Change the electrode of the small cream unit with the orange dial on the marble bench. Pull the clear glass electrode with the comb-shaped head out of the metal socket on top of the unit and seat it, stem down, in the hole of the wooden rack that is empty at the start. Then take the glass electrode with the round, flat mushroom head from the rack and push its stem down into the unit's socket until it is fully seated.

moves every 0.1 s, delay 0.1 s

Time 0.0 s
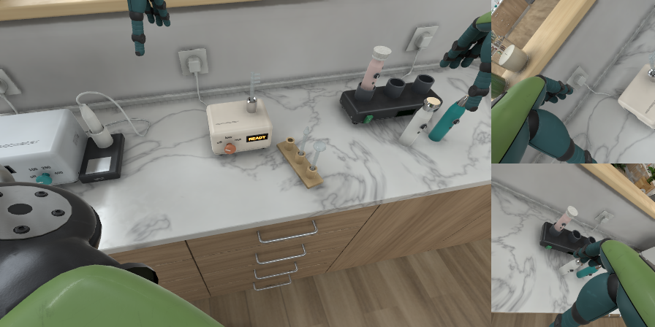C552 R588563342500600500519501598096t515488623i521606624m504606625r487607622l472604602e613556250 L456559377499600501482501402096t515512623i521394624m504394625r487393622l472396602e381536310

hold
Lm500502500
Li498500500m500519499r500511501l500502501
Li496500500m500544485r500542494l502524507
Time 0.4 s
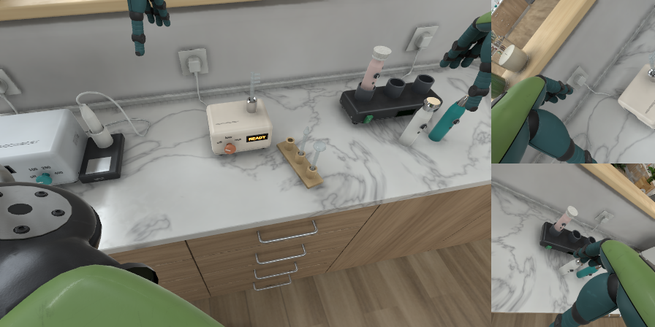C552 R588563342500600500519501598096t515488623i521606624m504606625r487607622l472604602e613556250 L456559377499600501482501402096t515512623i521394624m504399625r487395622l472396603e382536310

Li495500500m502556462r502564467l506554496
Lm502542456r503552448l507562468
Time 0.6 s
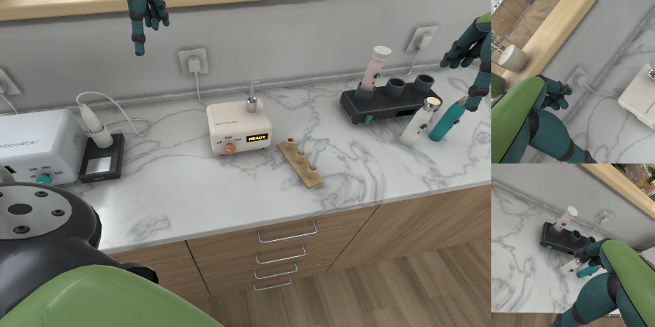C552 R588563342500600500519501598096t515488623i521606624m504606625r487607622l472604602e613556250 L456559377499600501482501402086t515512623i518395624m504427618r487421620l473410608e382536310

Li498500500m502518468r502525456l504538454
Lm501504486l502512462
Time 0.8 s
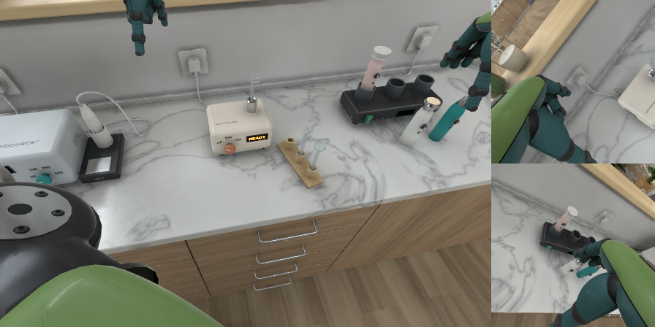C552 R588563342500600500519501598096t515488623i521606624m504606625r487607622l472604602e613556250 L456559377499600501482501402072t515512623i516396624m506455585r490460581l478458587e381536310

Lm500501494r500500495l500500484
Li500501500m500500496r500499495l501500494
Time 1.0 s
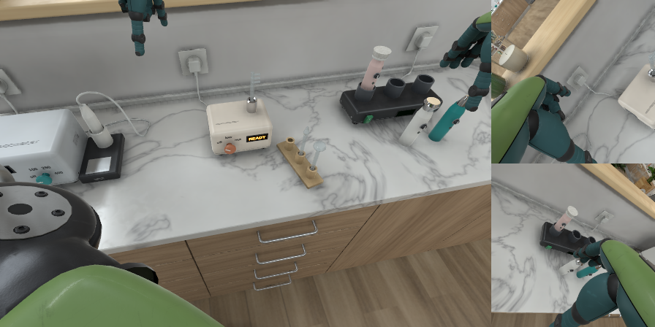C552 R588563342500600500519501598096t515488623i521606624m504606625r487607622l472604602e613556250 L456559377499600501482501402072t515512623i516395624m506456578r490461570l479461562e381536310

L500503500t500494501i499506501m500500497
L500509500t500489501i499511501
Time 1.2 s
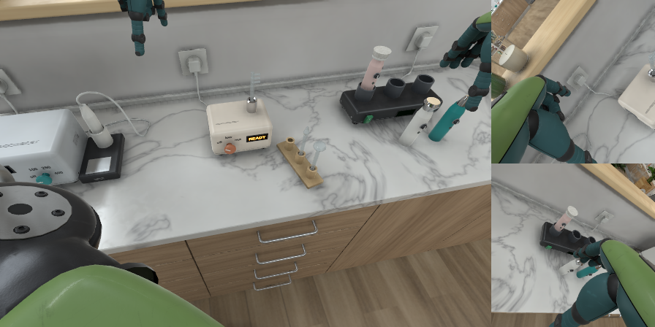C552 R588563342500600500519501598096t515488623i521606624m504606625r487607622l472604602e613556250 L456560377499600501482501402069t515511623i515397624m506456575r490460567l479461560e381536309

L503517501500499498500t500488501i500515501
L507525503500499497500t500487500i500514500
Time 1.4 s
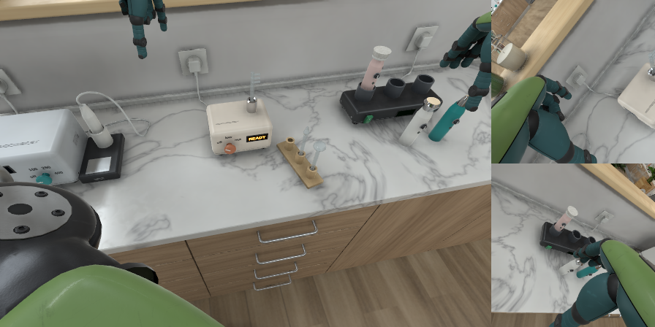C552 R588563342500600500519501598096t515488623i521606624m504606625r487607622l472604602e613556250 L456563378501600501483501402056t515502624i515406625m506456575r490460567l479461559e381535308

L513526505499498494500t500487500i500513500
L518523507499497491500t500487500i500512500
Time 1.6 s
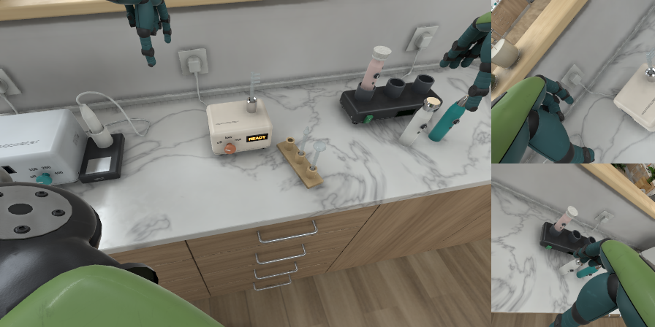C552 R588563342500600500519501598096t515488623i521606624m504606625r487607622l472604602e613556250 L459569379504600500484501401044t515495624i515415625m506456575r490460567l479461559e381535309

L523518509500497489500t500487500i500513500
L526513511500496488500t500488500i500512500
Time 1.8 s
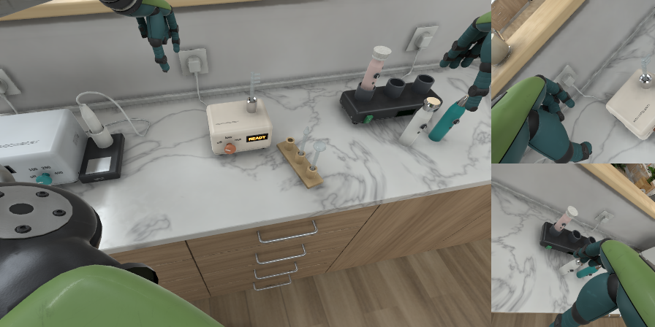C552 R588563342500600500519501598096t515488623i521606624m504606625r487607622l472604602e613556250 L465573381513599500486502401033t515487624i515423625m506456575r490460567l479461559e382537311

L527508511499495487500t500490500i500511500
L529504512499495486500t500491500i500505500
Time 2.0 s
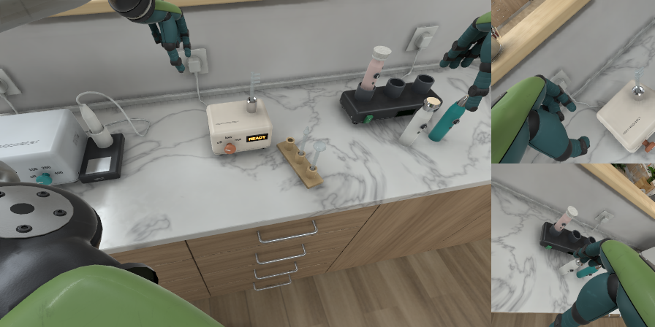C552 R588563342500600500519501598096t515488623i521606624m504606625r487607622l472604602e613556250 L469575382520598500489502401024t515482624i515428625m506456575r490460567l479461559e383539313

L529501512499495486500t500496500
L529501511499496486500t501494499i501509498m500500499r500500499
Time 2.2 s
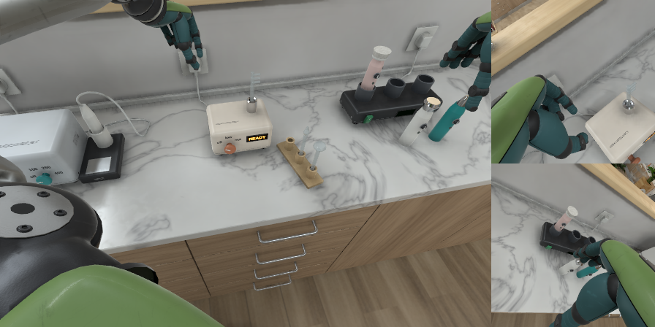C552 R588563342500600500519501598096t515488623i521606624m504606625r487607622l472604602e613556250 L476575385530595500493502400018t515477624i515432625m506456575r490460567l479461559e385542317

L529502512500496487500t500499500i500502500m500500499
L529502511500495487500t500497500i500502500
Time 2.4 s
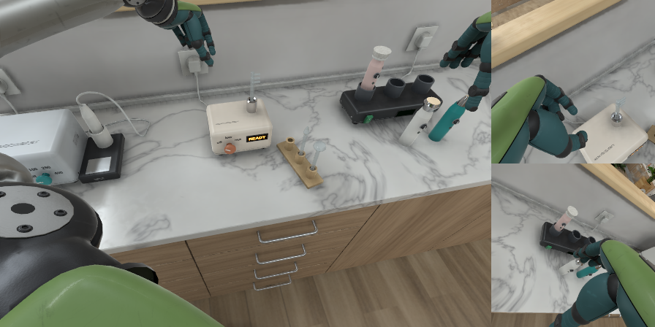C552 R588563342500600500519501598096t515488623i521606624m504606625r487607622l472604602e613556250 L484575388542591501497502400012t516474624i516437624m506456574r490460566l479461559e389548322

L528503511499495486500t500489498i501508498m500500498r500500498l500499498
L528506511499495486500t500499500i500499500m500500501r500499500l500500501
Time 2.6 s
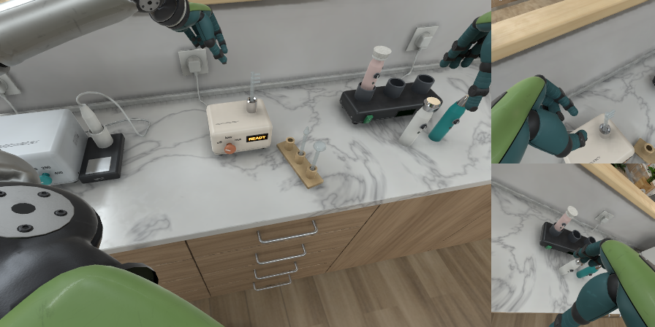C552 R588563342500600500519501598096t515488623i521606624m504606625r487607622l472604602e613556250 L490575390549587502500502400013t515473624i516435625m506456574r490460566l479461559e390550324

L527511510500496488500i499497501m500500501r500500501l500500501
L525516509500497490500r500500501
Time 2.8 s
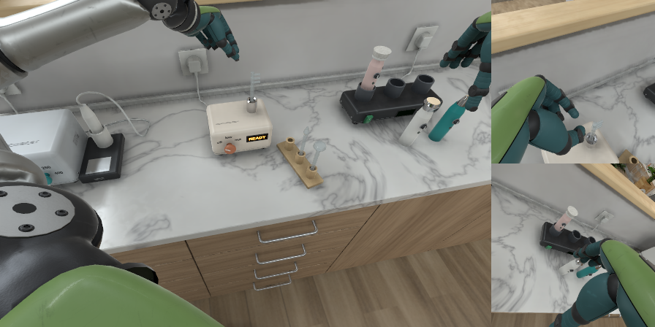C552 R588563342500600500519501598096t515488623i521606624m504606625r487607622l472604602e613556250 L496577392557582503503501400007t515469623i516438624m506456573r490460565l479461559e393553327

L518517506500497493500
L510515503500498496500
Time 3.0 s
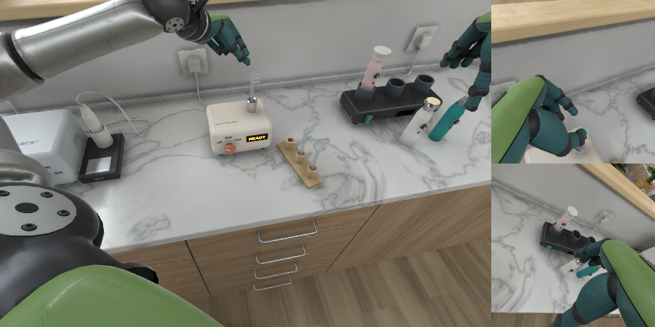C552 R588563342500600499519501598096t515488623i521606624m504606625r487607622l472604602e613556250 L502581394563577504506500400013t515473624i515434626m506456574r490460566l479461560e397558330

L504510501
hold
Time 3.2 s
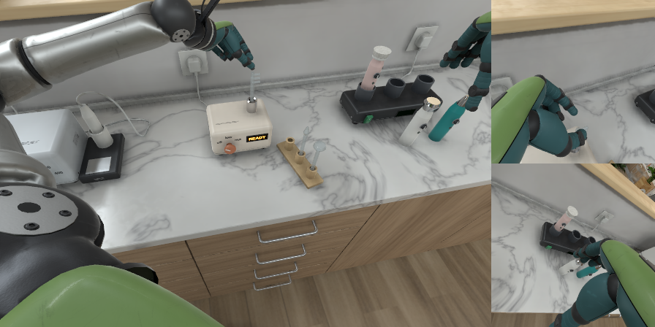C552 R588563342500600500519501598096t515488623i521606624m504606625r487607622l472604602e613556250 L503584395564576504507500400013t515473624i515434626m506456574r490460566l479461560e397559330

hold
L500500499t500499500i500502500
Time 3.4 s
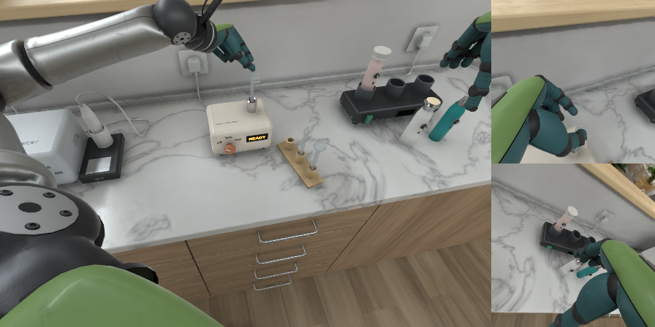C552 R588563342500600500519501598096t515488623i521606624m504606625r487607622l472604602e613556250 L503584395564576504507500400013t515473624i515434626m506456574r490460566l479461560e397559330

L500504499t500498500i500503499
L500508498t500493499i501507498m500500498r500500498l500500498
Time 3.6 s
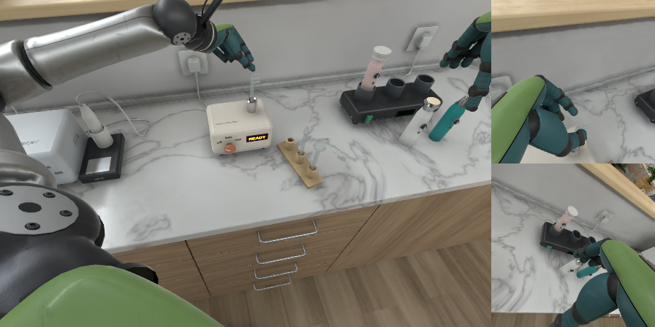C552 R588563342500600500519501598096t515488623i521606624m504606625r487607622l472604602e613556250 L503585395564577504507500400011t515472624i515435626m506456574r490460566l479461560e397559330

L501513498t500499500i500502500m499500500r500500499l501500500
L502517499t500496499i500504499m500500499r500500499l500500499
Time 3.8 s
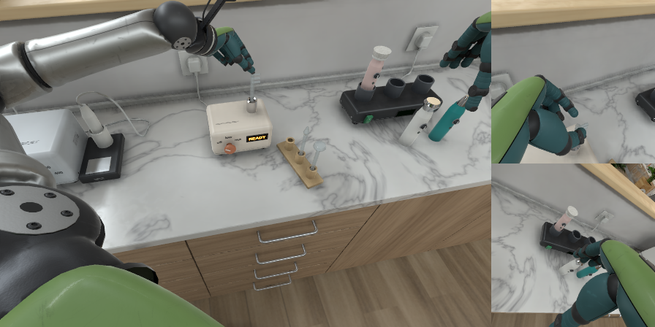C552 R588563342500600500519501598096t515488623i521606624m504606625r487607622l472604602e613556250 L503587394564577504507500400006t515469624i516439624m506456573r490460565l479461559e397560330

L502516500t500501501i500498501m500500501r500500501l500500501
L501511500t499498501i500503501
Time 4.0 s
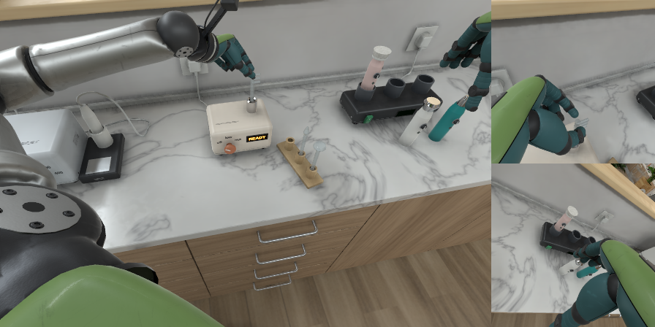C552 R588563342500600500519501598096t515488623i521606624m504606625r487607622l472604602e613556250 L504590394564577504507500400006t515468624i516439625m506456573r490460565l479461559e397560330

L501506499t499498501i500502501
Lt500495500i500505500
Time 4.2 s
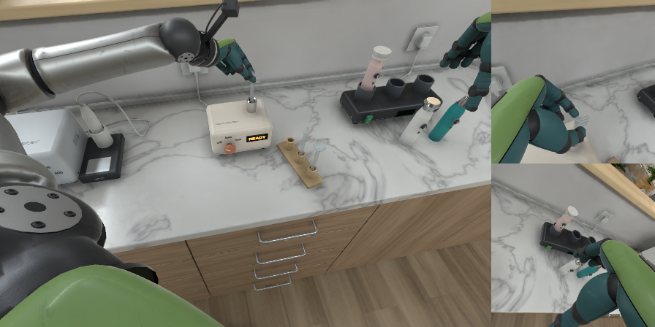C552 R588563342500600500519501598096t515488623i521606624m504606625r487607622l472604602e613556250 L504592394564577504507500400005t515468625i516440626m506456574r490460566l478461559e397561330

L500500500t500494500i501507500
Lt500494500
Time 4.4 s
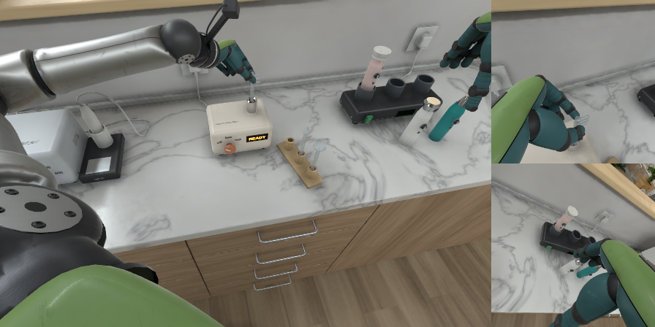C552 R588563342500600500519501598096t515488623i521606624m504606625r487607622l472604602e613556250 L504592394564577504507500400000t515465625i516443626m506456574r490460566l478461559e397561330

Lt500499499i500503499
Lt501495498i501506497m500500499r500500499l501500499
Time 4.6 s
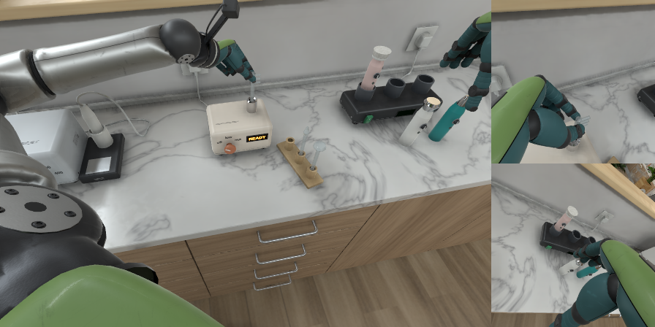C552 R588563342500600500519501598096t515488623i521606624m504606625r487607622l472604602e613556250 L504592394564577504507500400000t515465625i516444627m506456574r490460566l478461559e397561330

Lt501490496i502509496m500500497r500500497l501500497
hold
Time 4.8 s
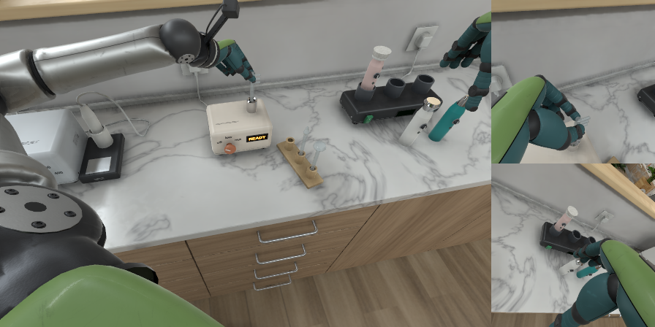C552 R588563342500600500519501598096t515488623i521606624m504606625r487607622l472604602e613556250 L504592394564577504507500400000t515464624i516445625m506456573r490460565l479461558e397561330

Lm500500497r500500497
Li501508497m500500497r500500497l501499498
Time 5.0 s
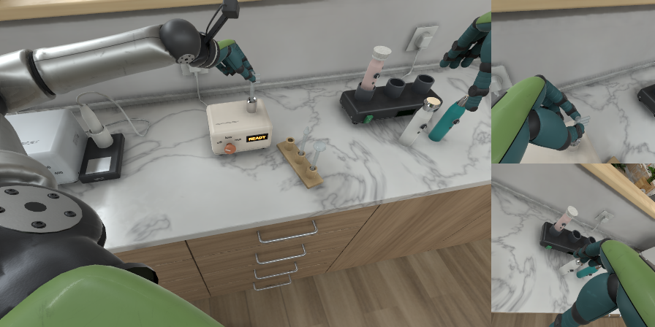C552 R588563342500600500519501598096t515488623i521606624m504606625r487607622l472604602e613556250 L504592394564577504507500400000t515464624i517444625m506456571r490460563l479461557e397561330

Lm500500497l501499498
L500497500m500500497r500500497l500499498
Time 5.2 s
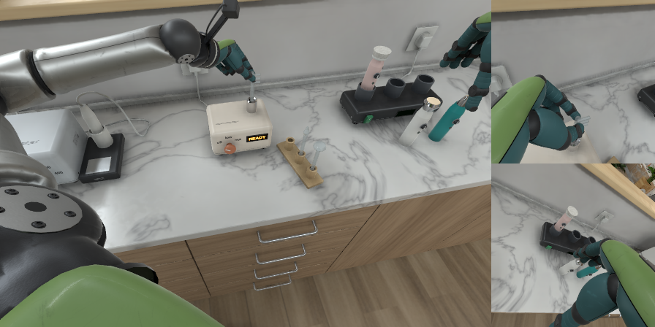C552 R588563342500600500519501598096t515488623i521606624m504606625r487607622l472604602e613556250 L504592394564577504507500400000t515463624i517444625m506456569r490460561l479460555e397561330

L500493500
L500488500t501492498m500500497r500499497l500500498
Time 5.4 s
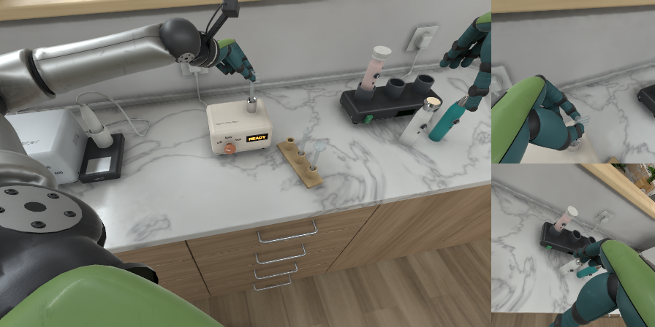C552 R588563342500600500519501598096t515488623i521606624m504606625r487607622l472604602e613556250 L504591394564577505507500400000t515463624i517444625m506456567r490460560l479460554e397561330

L500484500
L500479500m500500497r500499498l500499498
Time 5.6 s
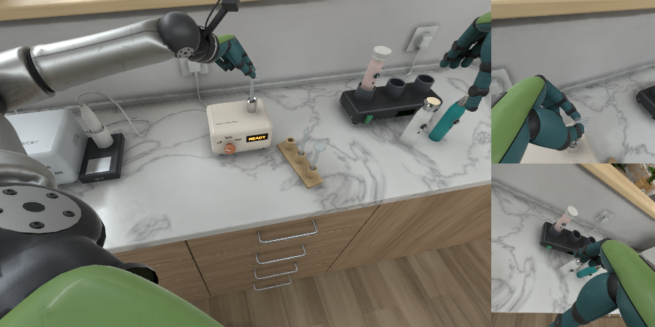C552 R588563342500600500519501598096t515488623i521606624m504606625r487607622l472604602e613556250 L504588394564577505507500400000t515464624i517444625m506456566r490459558l479460553e397560330

L502476499500501500500
L513478493500504500500t502491497m500499498r500499498l500499498
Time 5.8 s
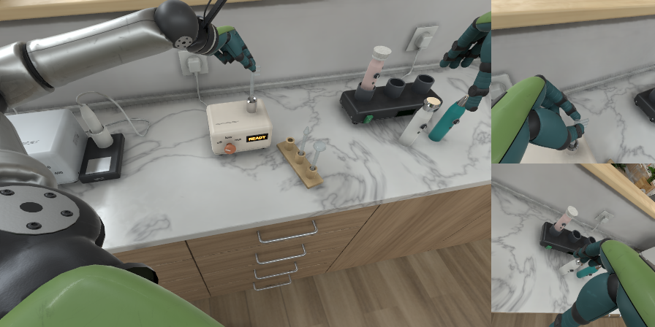C552 R588563342500600500519501598096t515488623i521606624m504606625r487607622l472604602e613556250 L504582394564577504506500400000t515464624i517445625m506456564r490459558l478459552e398560331

L525481487500508500500
L537489480500511500500e523513516
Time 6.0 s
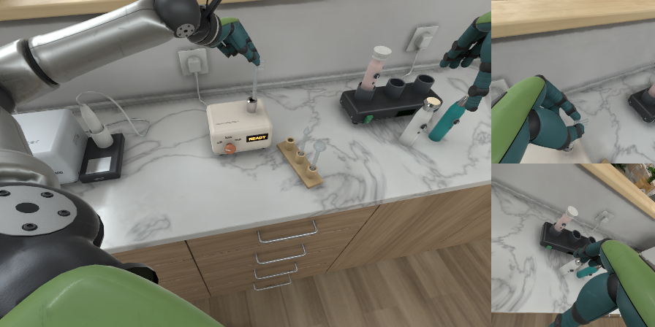C552 R588563342500600499519501598096t515488623i521606624m504606625r487607622l472604602e613556250 L509578391564577501501500400000t515464624i517444625m506455563r490458556l478459551e401562333

L544498476500513500500m500500499r499498499
L544511476500513500500
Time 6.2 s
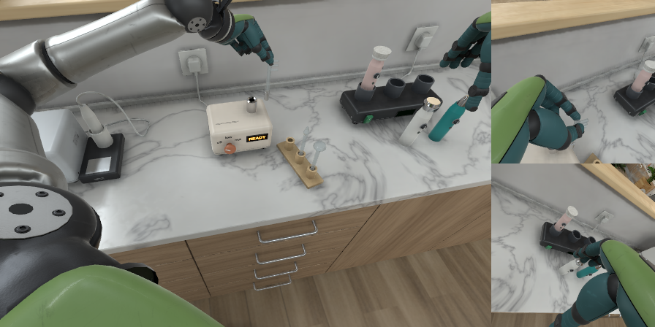C552 R588563342500600499519501598096t515488623i521606624m504606625r487607622l472604602e613556250 L519578385564577494491500400000t515464624i517444625m506455563r490458556l478459551e407566337

L537523480500511500500
L525533486500507500500
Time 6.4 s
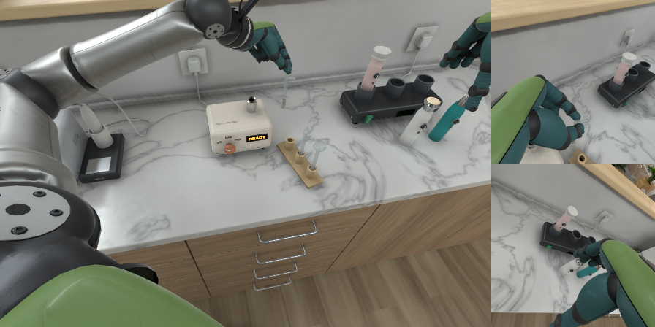C552 R588563342500600499519501598096t515488623i521606624m504606625r487607622l472604602e613556250 L525581382563577490484500401000t515464624i517444625m506455563r490457556l478459551e410568339

L514540492500504500500
L506542496500502499500
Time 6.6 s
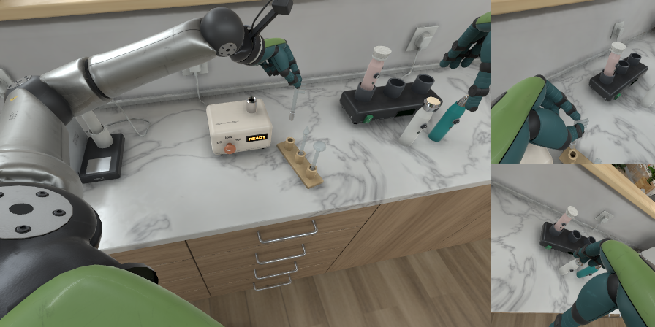C552 R588563342500600499519501598096t515488623i521606624m504606625r487607622l472604602e613556250 L530588379563577487480500402000t515464624i517444625m506455563r490457556l478459551e414572340

L501540499
L499529500
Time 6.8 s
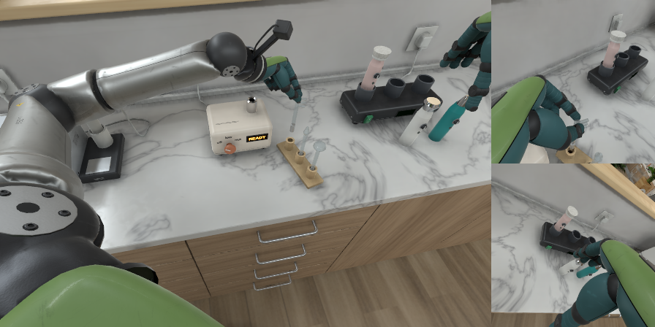C552 R588563342500600500519501598096t515488623i521606624m504606625r487607622l472604602e613556250 L531598378563577486479500402000t515464624i517444625m506455563r490457556l478459551e414575339

L500519500
L500509500
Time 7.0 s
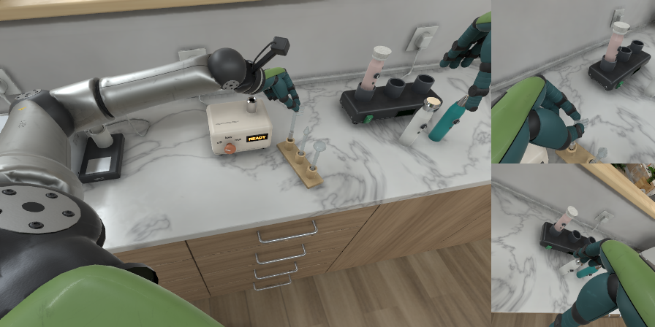C552 R588563342500600500519501598096t515488623i521606624m504606625r487607622l472604602e613556250 L531604378563576486479500402000t515464624i517444625m506455563r490457556l478459551e413578337

hold
hold
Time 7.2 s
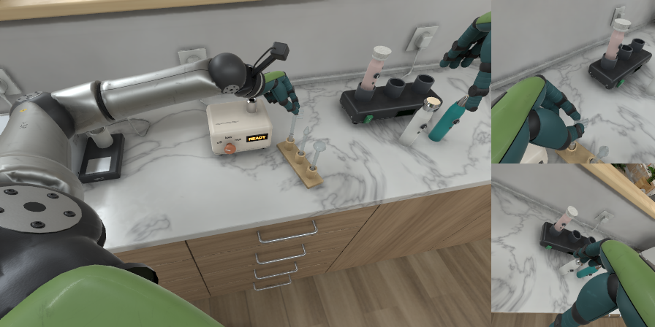C552 R588563342500600500519501598096t515488623i521606624m504606625r487607622l472604602e613556250 L531605378563576486479500402000t515464624i517444625m506455563r490457556l478459551e413578337

L500500500
hold
L500500501500500499500
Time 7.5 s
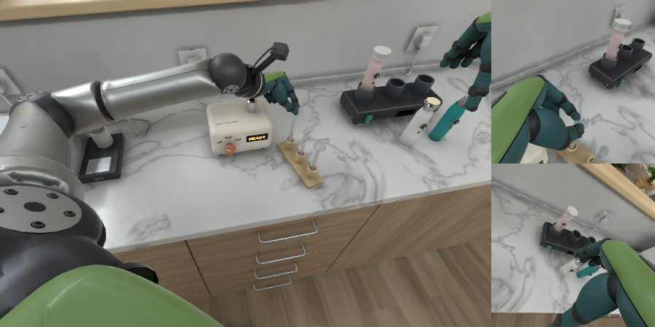C552 R588563342500600500519501598096t515488623i521606624m504606625r487607622l472604602e613556250 L531605378563576487479500402000t515464624i517444625m506455563r490457556l478459551e413578337

L500499502500500498500
L499501502
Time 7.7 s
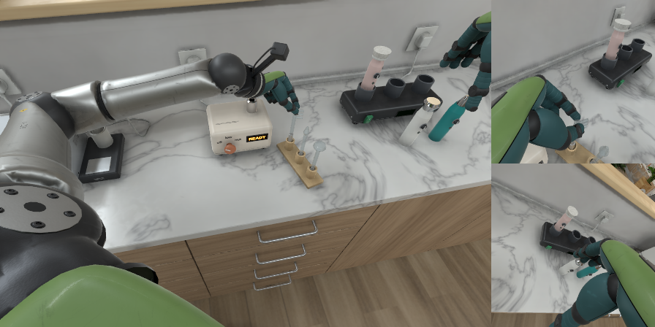C552 R588563342500600500519501598096t515488623i521606624m504606625r487607622l472604602e613556250 L531605379564576487479500402000t515464624i517444625m506455563r490457556l478459551e413578337

L500503500t503491498
L500504500
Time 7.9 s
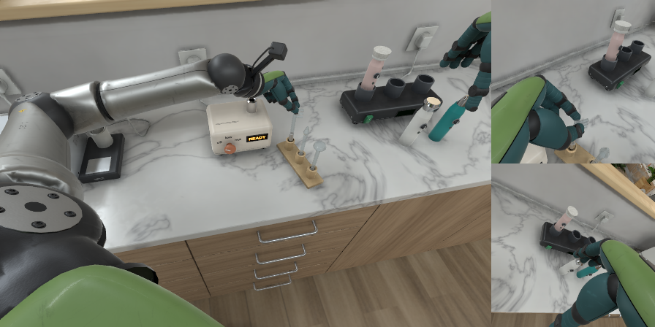C552 R588563342500600500519501598096t515488623i521606624m504606625r487607622l472604602e613556250 L531605379564575487479501402000t515464624i517444625m506455563r490457556l478459551e412578337

L500504500
L500505500
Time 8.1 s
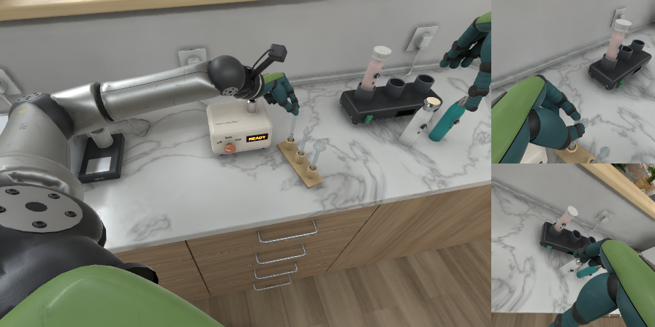C552 R588563342500600500519501598096t515488623i521606624m504606625r487607622l472604602e613556250 L531606379564575487479501402000t516464625i517444625m506455563r490457556l478459551e412579337

L500505500
L500505500e499498500
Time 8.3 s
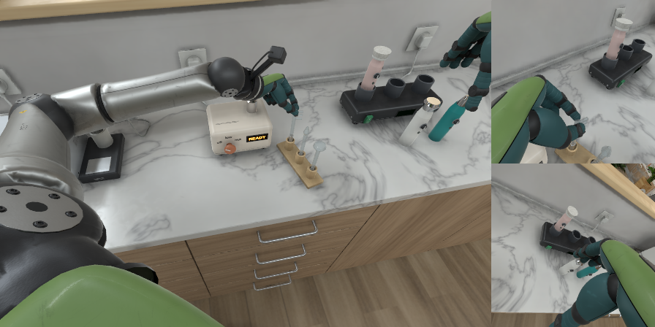C552 R588563342500600500519501598096t515488623i521606624m504606625r487607622l472604602e613556250 L531607379564575487479501402000t516464625i517444625m506455563r490457556l478459551e412579337

L500504499
L500504500
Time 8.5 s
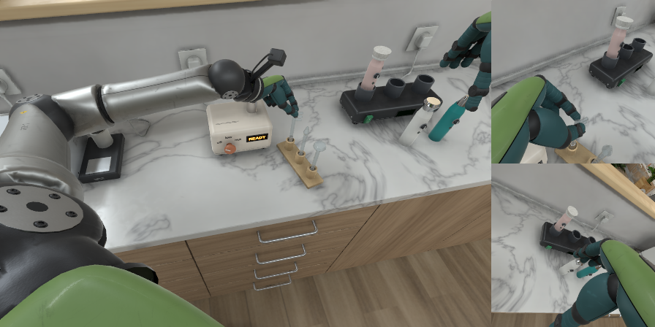C552 R588563342500600500519501598096t515488623i521606624m504606625r487607622l472604602e613556250 L531608379564575486479501402000t516464625i517444625m506455563r490457556l478459551e412579337

L500505500
L500505500
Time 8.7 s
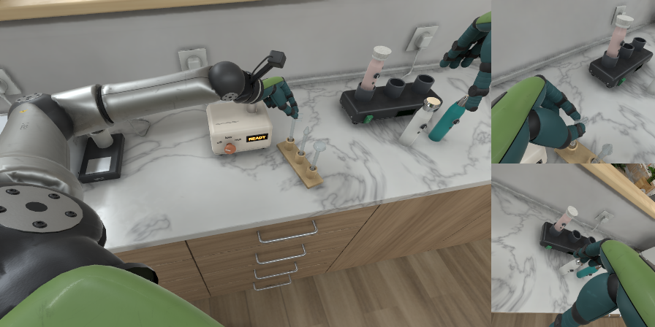C552 R588563342500600500519501598096t515488623i521606624m504606625r487607622l472604602e613556250 L531609379564575487479501402000t516464625i517444625m506455563r490457556l478459551e412579336

L500504500
L500504500
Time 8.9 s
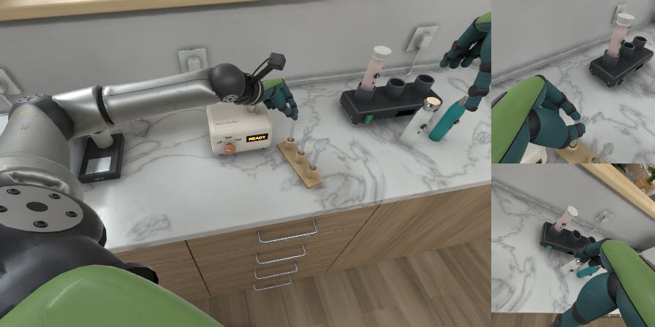C552 R588563342500600500519501598096t515488623i521606624m504606625r487607622l472604602e613556250 L531610379564575487479501402000t516464625i517444625m506455563r490457556l478459551e412579336

L500505500
L500505500
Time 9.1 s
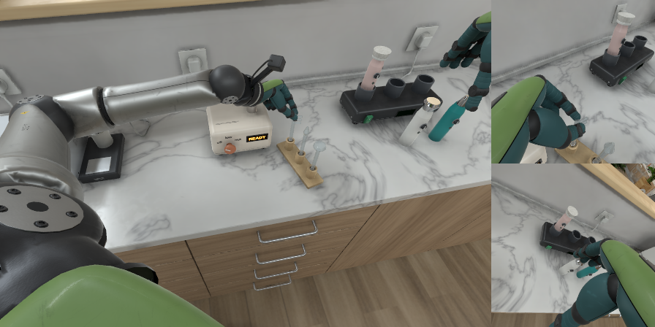C552 R588563342500600500519501598096t515488623i521606624m504606625r487607622l472604602e613556250 L531611379564575487479501402000t516464625i517444625m506455563r490457556l478459551e412580336

L500504500
L500504500
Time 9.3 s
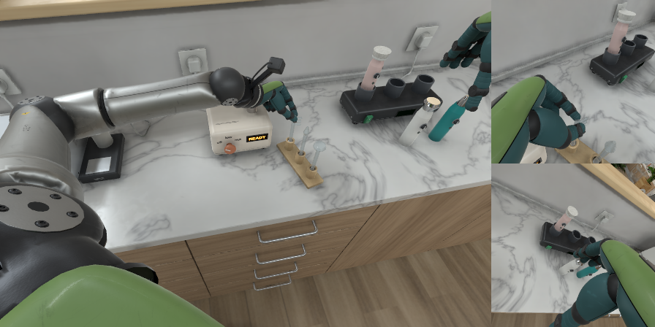C552 R588563342500600500519501598096t515488623i521606624m504606625r487607622l472604602e613556250 L531612379564575486479501402000t516464625i517444625m506455563r490457556l478459551e412580336

L500504500
L500503500t500491497
